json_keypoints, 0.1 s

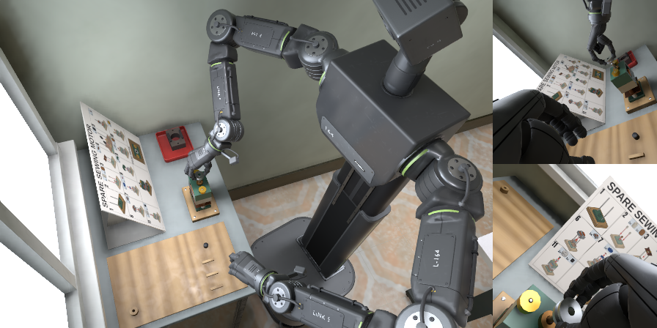R 390 -279 188, 0 0 -100, 98 -19 0, 21, tips 13 22 104, 20 56 105, 5 56 105, -9 35 47, -18 34 43. L 443 63 256, 7 -28 -96, -24 92 -29, 19, tips 13 -23 105, 20 -55 106, 6 -55 105, -8 -34 55, -18 -33 50. Base. Camera 661 303 1220, -34 -44 -83, -85 52 8
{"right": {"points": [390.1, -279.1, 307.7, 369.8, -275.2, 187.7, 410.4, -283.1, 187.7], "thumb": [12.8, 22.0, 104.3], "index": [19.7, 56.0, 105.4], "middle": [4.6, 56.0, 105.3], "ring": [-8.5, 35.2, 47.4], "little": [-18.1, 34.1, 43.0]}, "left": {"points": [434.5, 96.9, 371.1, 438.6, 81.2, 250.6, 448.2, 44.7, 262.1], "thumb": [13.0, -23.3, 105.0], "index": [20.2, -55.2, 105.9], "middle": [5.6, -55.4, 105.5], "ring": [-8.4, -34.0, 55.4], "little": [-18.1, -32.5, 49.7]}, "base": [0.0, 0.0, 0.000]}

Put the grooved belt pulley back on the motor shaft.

{"right": {"points": [390.4, -278.6, 302.5, 377.5, -276.3, 182.5, 403.4, -281.3, 182.5], "thumb": [13.8, 32.8, 101.8], "index": [19.2, 49.4, 103.7], "middle": [4.6, 51.1, 103.7], "ring": [-8.8, 34.6, 48.0], "little": [-17.8, 34.1, 42.8]}, "left": {"points": [434.5, 96.9, 371.1, 438.6, 81.3, 250.5, 448.2, 44.4, 262.2], "thumb": [13.1, -22.7, 105.0], "index": [20.2, -55.1, 105.9], "middle": [5.6, -55.5, 105.4], "little": [-17.9, -32.5, 49.7]}}
